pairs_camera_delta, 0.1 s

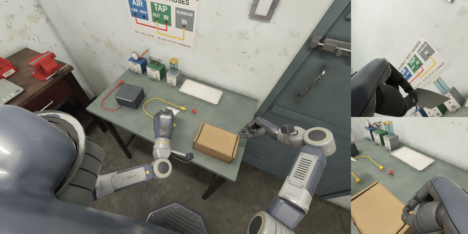R 276 71 650, -63 46 62, -3 -82 58, 0, tips 15 40 124, 17 52 126, 7 44 68, -10 41 60, -21 40 55. L -28 -18 677, 0 -48 88, -9 87 48, 0, tips 15 -41 124, 17 -52 125, 7 -44 64, -10 -42 58, -22 -41 52. Base. Head 26 55. Camera 706, 0 -57 -82

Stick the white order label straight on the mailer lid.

R: position x=+0 y=+0 z=+0 thumb thumb_x=+0 thumb_y=+4 thumb_z=-1 index index_x=+0 index_y=-3 index_z=-1 middle middle_x=+0 middle_y=+0 middle_z=+1 ring ring_x=+0 ring_y=+0 ring_z=+0 little little_x=+1 little_y=+0 little_z=+0 | L: position x=+46 y=+18 z=-14 rotation rx=+0.1 ry=+0.3 rz=+1.1 thumb thumb_x=+0 thumb_y=-5 thumb_z=-2 index index_x=+1 index_y=+6 index_z=-2 middle middle_x=+0 middle_y=+0 middle_z=+0 ring ring_x=+0 ring_y=+0 ring_z=+0 little little_x=+0 little_y=+0 little_z=+0 | base forward=+0 left=+0 turn_left=+0.0
